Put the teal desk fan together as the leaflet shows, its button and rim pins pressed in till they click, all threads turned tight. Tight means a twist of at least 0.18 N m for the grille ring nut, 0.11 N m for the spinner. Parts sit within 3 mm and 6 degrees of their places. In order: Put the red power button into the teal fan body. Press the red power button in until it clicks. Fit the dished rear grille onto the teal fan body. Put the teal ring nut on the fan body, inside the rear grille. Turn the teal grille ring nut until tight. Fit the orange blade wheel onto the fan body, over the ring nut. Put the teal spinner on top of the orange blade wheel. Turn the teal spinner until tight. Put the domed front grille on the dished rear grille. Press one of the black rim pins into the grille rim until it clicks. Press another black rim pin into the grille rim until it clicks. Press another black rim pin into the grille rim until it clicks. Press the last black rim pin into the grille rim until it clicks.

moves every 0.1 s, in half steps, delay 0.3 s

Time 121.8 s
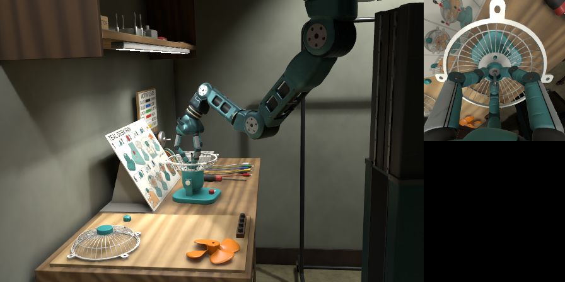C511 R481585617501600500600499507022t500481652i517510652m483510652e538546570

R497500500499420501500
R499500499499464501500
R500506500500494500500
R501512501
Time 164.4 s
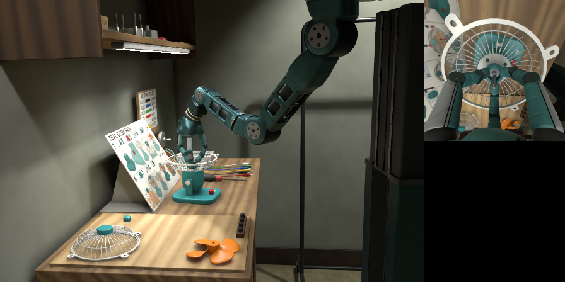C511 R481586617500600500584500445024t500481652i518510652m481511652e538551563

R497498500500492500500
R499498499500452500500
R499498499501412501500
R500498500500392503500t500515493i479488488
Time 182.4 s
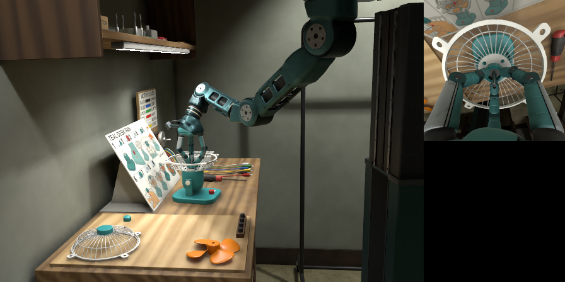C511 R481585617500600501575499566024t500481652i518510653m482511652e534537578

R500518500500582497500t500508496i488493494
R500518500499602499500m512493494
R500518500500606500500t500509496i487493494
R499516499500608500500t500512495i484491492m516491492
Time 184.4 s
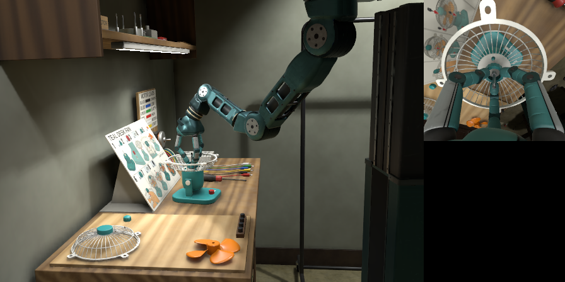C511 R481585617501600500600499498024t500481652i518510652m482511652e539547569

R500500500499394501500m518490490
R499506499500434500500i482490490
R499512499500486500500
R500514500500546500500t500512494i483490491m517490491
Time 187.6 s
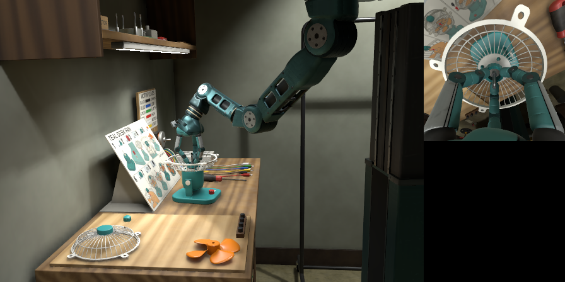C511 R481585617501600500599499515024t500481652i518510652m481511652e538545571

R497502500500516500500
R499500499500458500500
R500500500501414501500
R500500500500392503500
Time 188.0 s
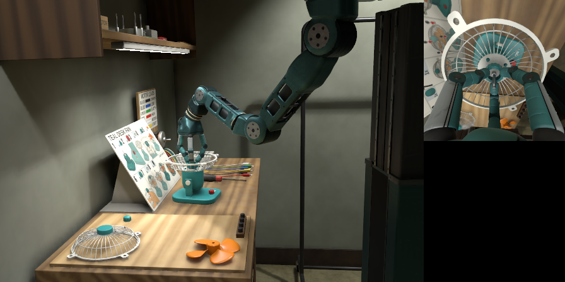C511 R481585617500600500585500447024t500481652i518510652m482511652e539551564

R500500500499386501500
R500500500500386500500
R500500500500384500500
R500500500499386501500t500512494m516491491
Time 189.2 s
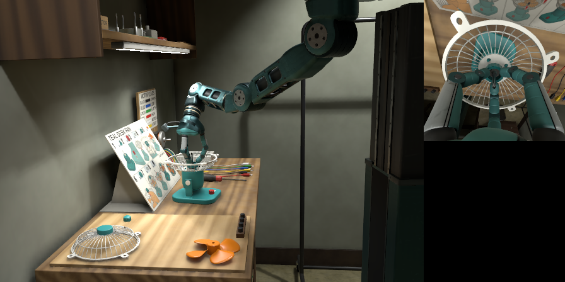C511 R481585617500600500554500584024t500481652i518510652m481511652e531530581

R499518499499618501500
R499516499500618500500
R499516499500614500500
R499516499501574501500
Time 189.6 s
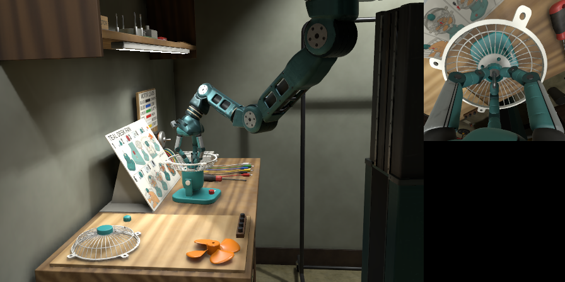C511 R481585617500600500598500517024t500481652i518510652m481511652e538545571

hold
R497516500499506501500
hold
hold
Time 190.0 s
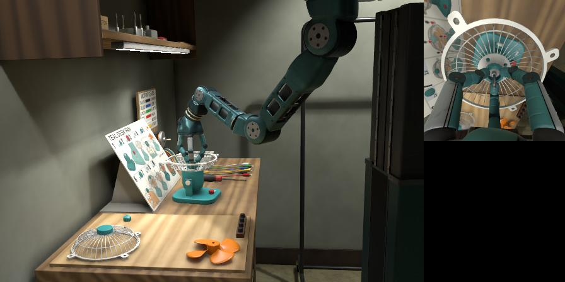C511 R481586617501600500585500447024t500481652i518510652m481511652e538551564

R497506500
R497498500500492500500
R499496499500456500500t500514493i481489489m519489489
R500496500500420503500
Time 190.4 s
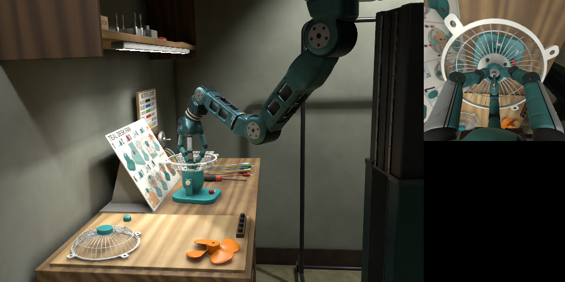C511 R481586617500600500583500445024t500481652i518510652m481511652e538551564

R500496500500402503500t500513494i482489490m518490490
R500496500501398501500
R500498500500396500500
R500498500499396501500
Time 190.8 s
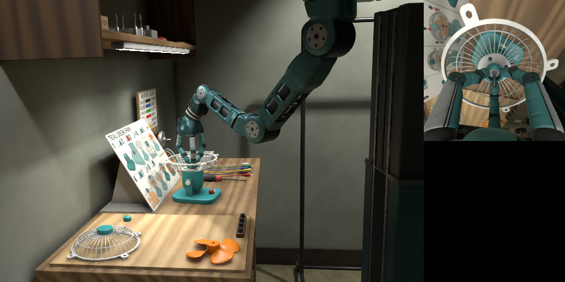C511 R481585617501600500594499465024t500481652i518510652m482511652e539549566

R500498500499396501500
R499498499500404500500
R499504499500442500500
R499512499499488501500i482490490
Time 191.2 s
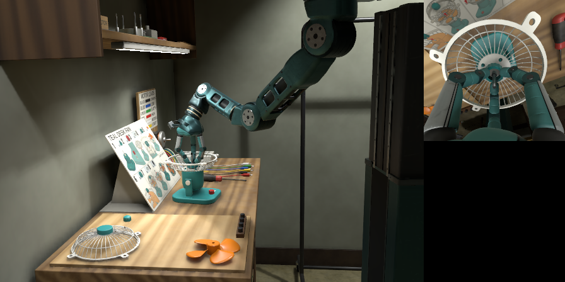C511 R481585617500600500587499550024t500481652i518510652m482511652e536540575

R500514500500540500500
R500516500499582499500
R500516500499602499500
R500516500500608500500
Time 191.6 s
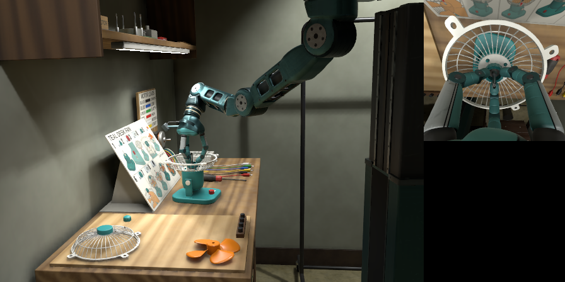C511 R481585617499600500557500582024t500481652i518510652m481511652e532531580

R499514499500608500500t500514494i481489490m519489490
R499514499500608500500
R499514499500608500500
R499514499501600501500
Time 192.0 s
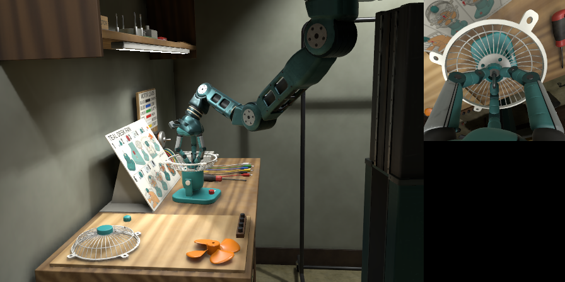C511 R481585617500600500596499528024t500481652i518510652m481511652e538544573

R499506499501562501500t500513494i482490490m518490490
R499500499500514500500t500512494i483490491m517490491
R499498499500462500500i484491492m516491492
R500498500499420501500t500511495m515491492
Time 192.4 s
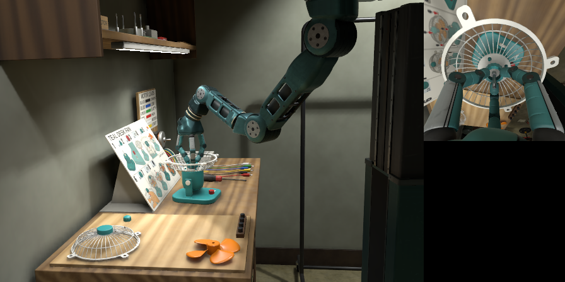C511 R481585617501600500592499461024t500481652i518510652m481511652e539550564

R500498500499402501500
R500498500501398501500
R500498500501396501500
R500498500499396501500
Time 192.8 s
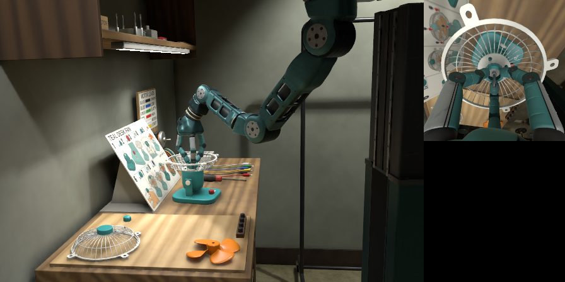C511 R481585617501600500597499474024t500481652i518510653m482511652e539549566

R500498500499396501500t500510495i485492492
R499500499500402500500m514492493
R499506499500440500500t500510496i486492493
R499512499499488501500
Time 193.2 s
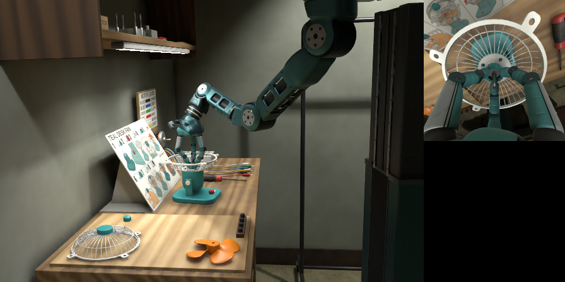C511 R481585617501600500587499549024t500481652i518510653m482511652e536540575

R500516500500542500500t500511495i485491492m515491492
R500516500499584499500
R500516500499602499500t500510496i486492493m514492493
R499516499500608500500
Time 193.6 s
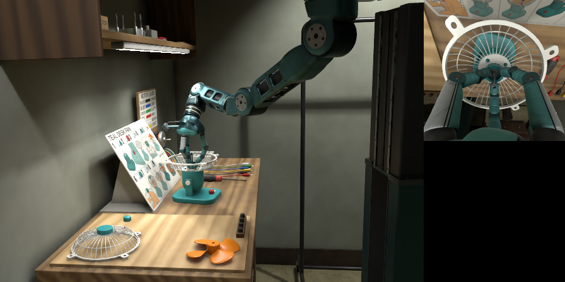C511 R481585617500600500556500583024t500481652i518510653m481511652e532531580

R499516499500608500500
R499516499500608500500
R499516499500608500500t500509496i487492494m513493494
R499514499501600501500
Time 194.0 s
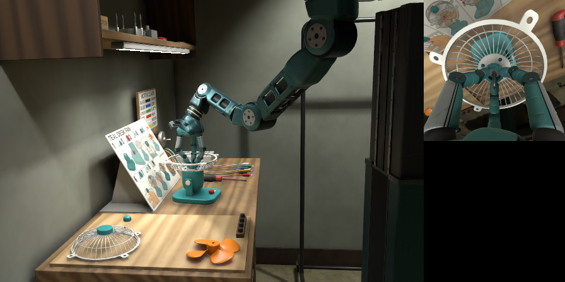C511 R481585617500600500596499528024t500481652i518510653m481511652e538544573

R499508499501562501500i487493494m512493494
R497500500500514500500
R499500499500462500500t500508496i488493494
R500498500500420503500
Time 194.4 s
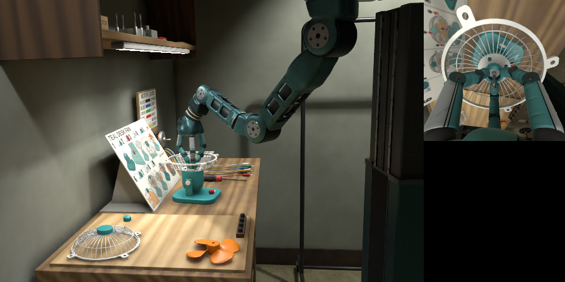C511 R481585617500600500588500453024t500481652i518510653m481511652e539550564

R500498500499402501500
R500498500500396500500t500509496i487492493m513492493
R500500500500396500500t500510495i485492492m514492492
R500500500499396501500t500511495i484491492m515491492
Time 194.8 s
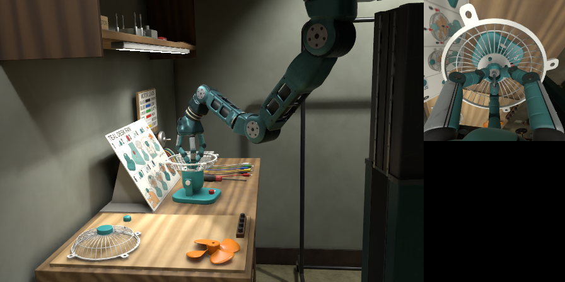C511 R481585617501600500596499474024t500481652i518510653m482511652e539549566

R500500500499396501500
R499500499499404501500t500512495i483490491m516491492
R499506499499442501500
R499514499500488500500i484491492
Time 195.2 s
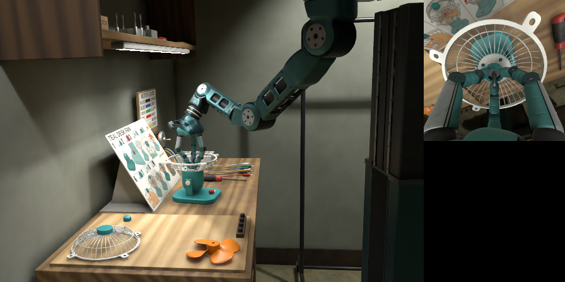C511 R481585617501600500587499550024t500481652i518510653m482511652e536540575

R499516499500542500500t500510495i485491492m515492492
R500518500499582499500i486492493m513492494
R500518500499602499500t500509496i487492493m513493494
R500518500500608500500t500510496i486492493m514492493
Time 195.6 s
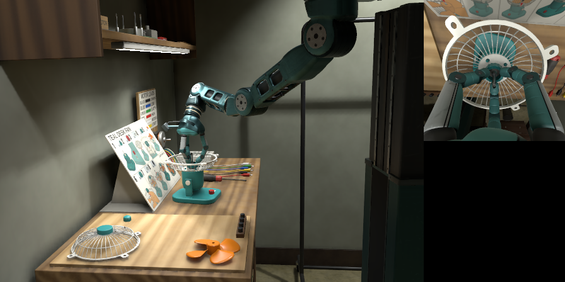C511 R481585617500600500557500582024t500481652i518510653m481511652e532531580

R499516499500608500500t500512495i484491492m516491492
R499516499500606500500t500512494i483490491m517490491
R499516499500606500500
R499516499500600500500
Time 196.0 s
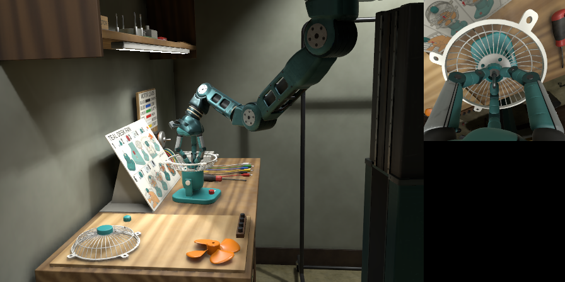C511 R481585617500600500593499537024t500481652i518510652m481511652e538544573

R497516500500564503500t500513494i482490490
R497516500501524501500t500514493i481489489m519489489
Ri480489489
Rt500515493m520488489
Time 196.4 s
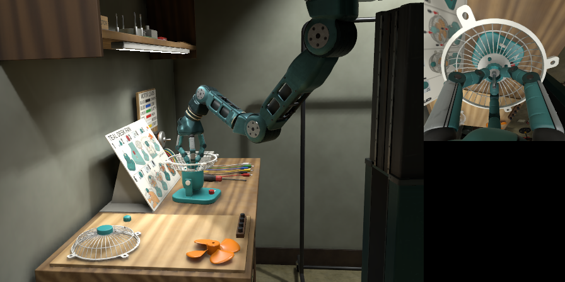C511 R481586617501600500592499461024t500481652i518510652m481511652e538550565

R497514500t500516492i478487487m522487488
R497506500
R497498500499492501500
R500498500499452501500m521488488
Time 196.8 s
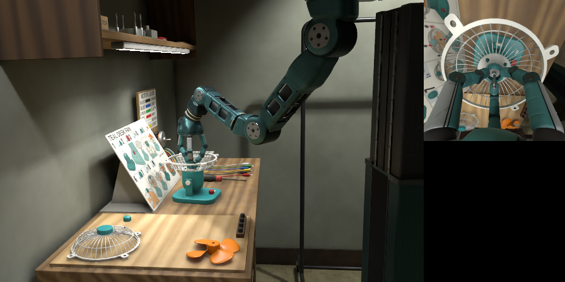C511 R481586617501600500583500445024t500481652i518510652m481511652e538551564

R500498500501412501500i479488488
R500498500501392501500t500515493i480488489m520489489
R500498500499386501500t500514493i481489489m519489489
R500498500499386501500t500513494i481489490m518489490
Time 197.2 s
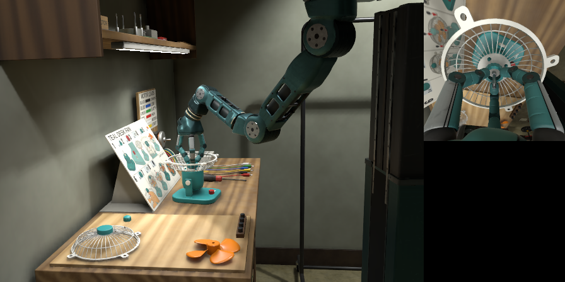C511 R481585617501600499594499467024t500481652i518510652m482511652e539550565

R500498500500386500500i482490490m517490490
R500498500500386500500
R500500500499394501500i483490491m517490491
R499506499499436501500t500512495
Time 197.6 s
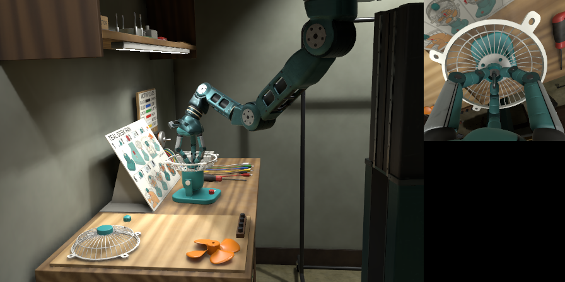C511 R481585617501600500587499550024t500481652i518510652m482511652e537542574

R499512499499488501500
R500514500500546500500
R500516500501590499500t500511495i484491492m516491492
R500516500500610500500i485491492m515492492
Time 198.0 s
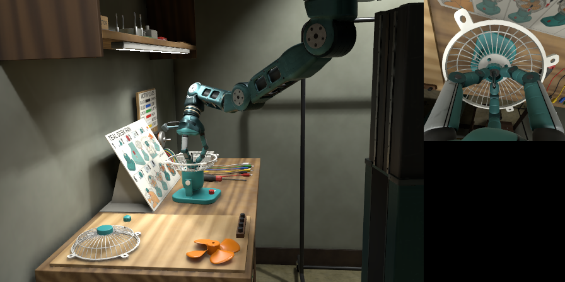C511 R481585617500600500543500590024t500481652i518510652m482511652e530527582

R500516500499618501500t500510496i486492493m514492493
R500516500499618501500
R499516499500618500500
R499516499500618500500
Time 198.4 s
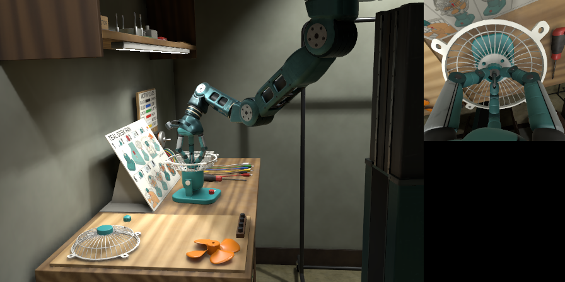C511 R481585617500600501589499546024t500481652i518510652m482511652e535539576

R499514499501610501500
R499506499501568501500
R497500500500516500500
R499498499500458500500t500509496m513493494
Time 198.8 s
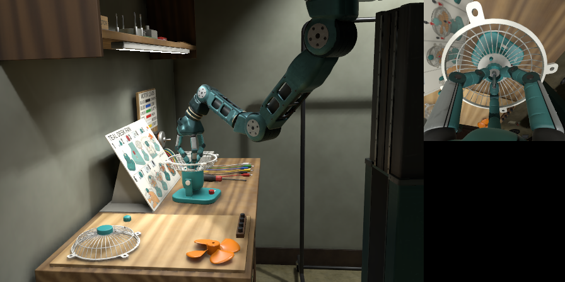C511 R481585617501600500593499463024t500481652i518510652m482511652e539549566

R500498500499414501500t500508496i488493494m512493494
R500498500499392501500m511494494
R500498500501386501500t500507497i489494495m511494495
R500498500501384501500t500508496i488493494
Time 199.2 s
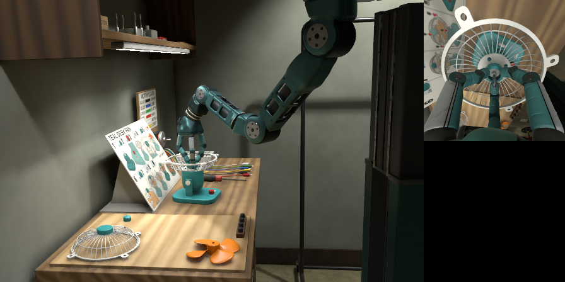C511 R481585617501600500594499467024t500481652i518510653m482511652e539550565

R500498500500386500500t500509496i487492494m513493494
R499500501499386501500i487492493
R500500500499394501500i486492493m513492493
R499506499500436500500
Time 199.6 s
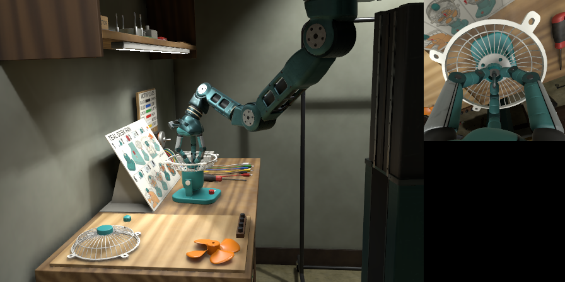C511 R481585617501600501587499550024t500481652i518510653m482511652e537542574

R499514499499488499500
R500516500500544500500
R500516500500590500500t500510496m514492493
R500518500499612499500t500511495i485491492m515491492
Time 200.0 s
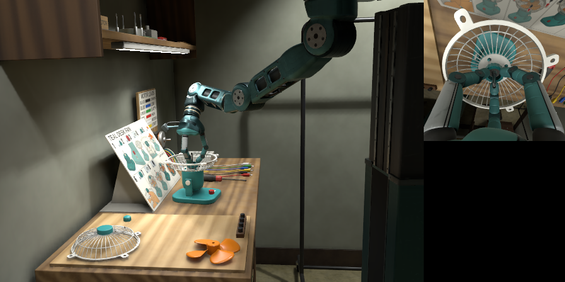C511 R481585617500600500543500590024t500481652i518510653m482511652e530527582

R500516500499616499500i484491492
R499516499500618500500
R499516499500620500500m516491492
R499516499500618500500t500512494i483490491
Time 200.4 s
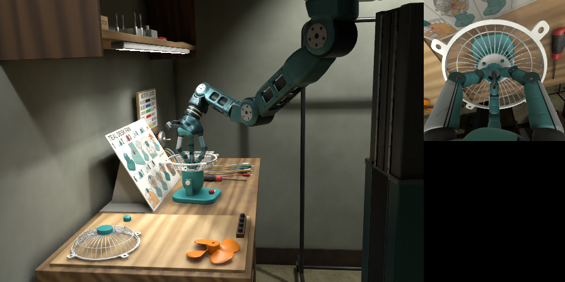C511 R481585617500600500583499555024t500481652i518510652m481511652e535539576

R499514499501608501500
R499508499501568501500
R499500499501516501500t500513494i482490490m518490491
R499500499499458501500
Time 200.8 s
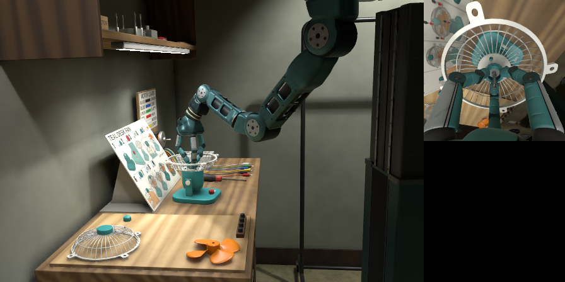C511 R481585617501600500596499472024t500481652i518510652m481511652e539549566

R500500500499414501500
R500500500501392501500
R500500500501386501500
R500500500499386501500t500512494i484491491m516491491
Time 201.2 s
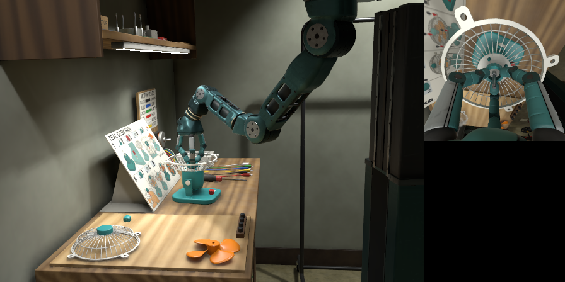C511 R481585617501600499594499467024t500481652i518510652m482511652e539550565

R500500500499386501500
R500500500500386500500t500511495i484491492m515491492
R500502500500394500500
R499508499499434501500i484490491m516491491
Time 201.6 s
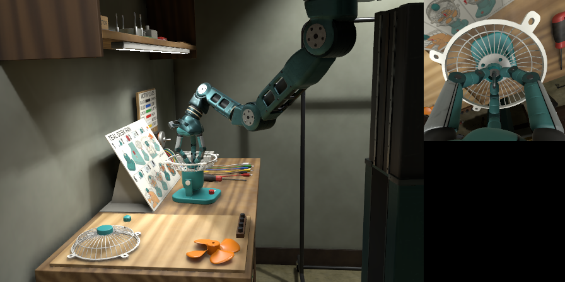C511 R481585617501600500592499540024t500481652i518510652m482511652e537542574

R499514499499486501500m516491492
R500516500500544500500
R500518500500588497500t500513494i482490490m517490491
R500518500499608499500
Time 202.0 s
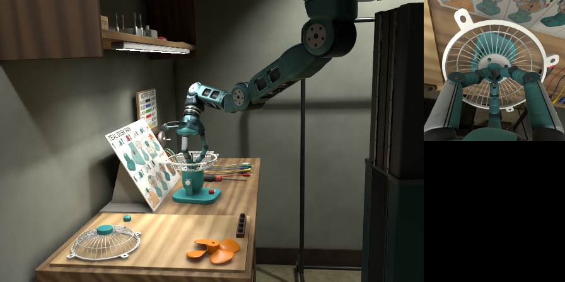C511 R481585617500600500543500590024t500481652i518510652m481511652e530527582

R500518500499616501500
R500518500500618500500m518490490
R499518499500618500500
R499516499500618500500
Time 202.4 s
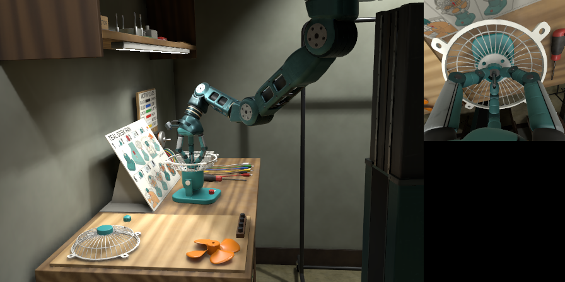C511 R481585617500600501588499548024t500481652i518510652m481511652e535538577

R499516499499612501500
R499516499500574503500
R497516500501530501500
Rt500514494i481489490m519489490
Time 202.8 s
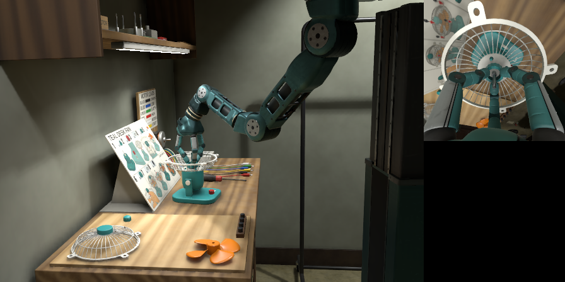C511 R481585617501600500593499464024t500481652i518510652m481511652e539549567

Rt500515493i480488489m520489489
R497514500
R497508500500500500500t500514493
R497500500500494500500
R499498499500458500500i481489490m519489490
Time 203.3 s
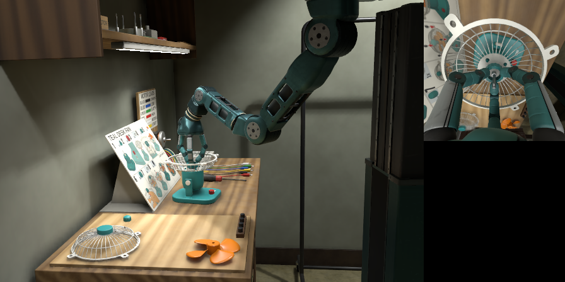C511 R481586617500600500583500445024t500481652i518510652m481511652e538551564

R500496500499414501500
R500496500499392501500t500513494i482490490m518490490
R500498500500386503500i483490491m517490491
R500498500500386503500t500511495i484491492m515491492
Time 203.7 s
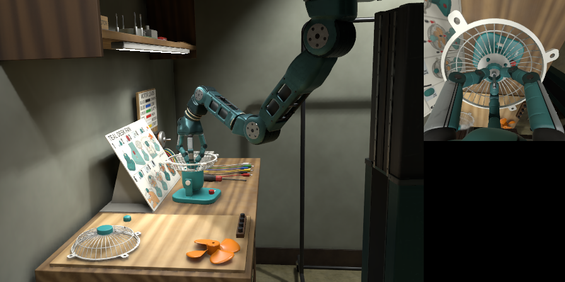C511 R481585617501600500590499456024t500481652i518510653m482511652e539550565

R500498500500386500500i485491492
R499498501500386500500t500510496i486492493m514492493
R500498500499392501500t500509496m513492493
R499504499499430501500i487492493
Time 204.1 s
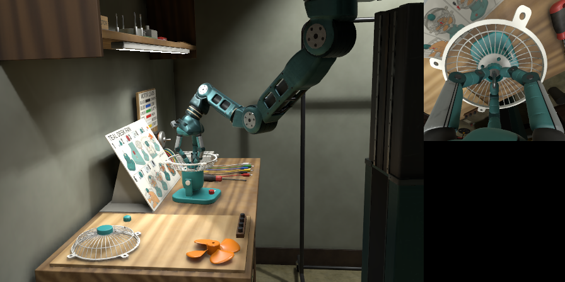C511 R481585617501600500593499538024t500481652i518510653m482511652e537542574

R499512499500480500500t500508496i488493494m512493494
R499514499500540500500m511493494
R500516500500588500500m512493494
R500516500499610499500t500511495i485491492m515491492
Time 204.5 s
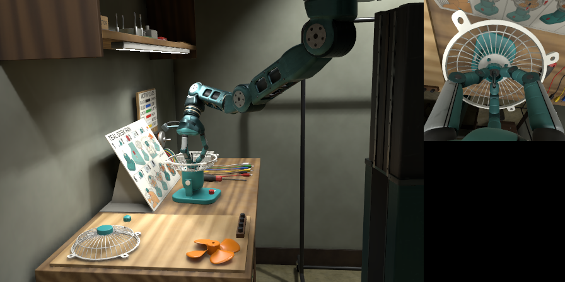C511 R481585617500600500544500590024t500481652i518510653m482511652e530527582

R500516500499616499500t500513494i481489490m518489490
R500516500500618500500t500515493i480488488m520489489
R499516499500618500500
R499514499500618500500
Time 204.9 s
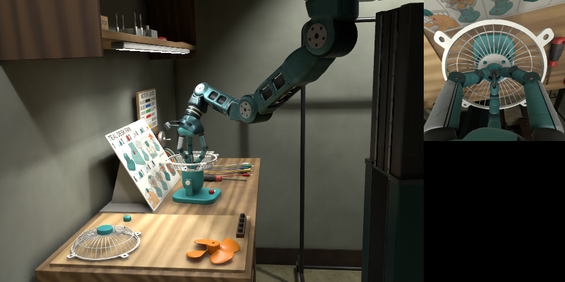C511 R481585617500600501582499557024t500481652i518510652m481511652e535538577

R499514499500612503500
R499508499500572503500
R499500499500522500500
R499498499500464500500
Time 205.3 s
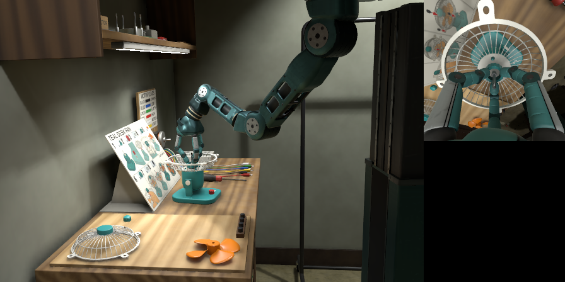C511 R481585617501600500597499474024t500481652i518510652m481511652e539549567

R499498499500416500500
R500498500501392501500
R500498500500386503500
R500498500499386501500
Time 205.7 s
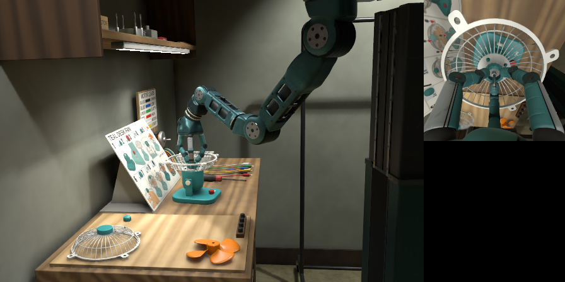C511 R481585617501600500590499457024t500481652i518510652m482511652e539550565

R500498500500386500500t500514493i481489489m519489489
R500498500500386500500
R500500500500390500500
R499506499499430501500
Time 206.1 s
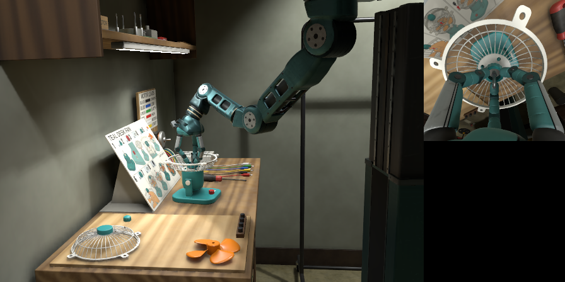C511 R481585617500600500592499538024t500481652i518510652m482511652e537542574

R499512499497482500500
R500516500500540500500
R500516500501588499500t500515493i480488489m520489489
R500516500500610500500
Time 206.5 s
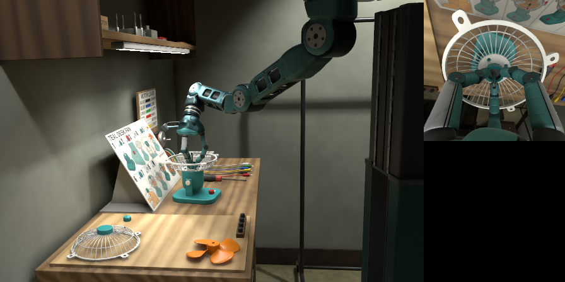C511 R481585617500600500544500590024t500481652i518510652m481511652e530527582

R500516500497616500500
R500516500499618501500
R499516499500618500500
R499516499500618500500
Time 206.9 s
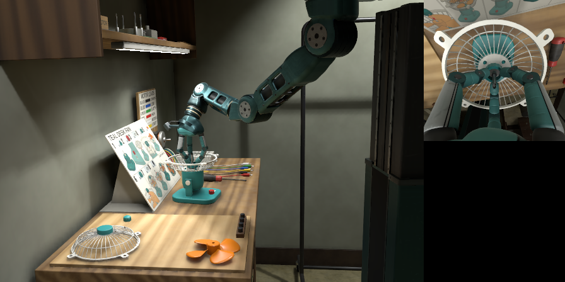C511 R481585617500600501582499557024t500481652i518510652m481511652e535538576

R499514499500614500500
R499508499501574501500
R499502499501522501500
R499500499499462501500
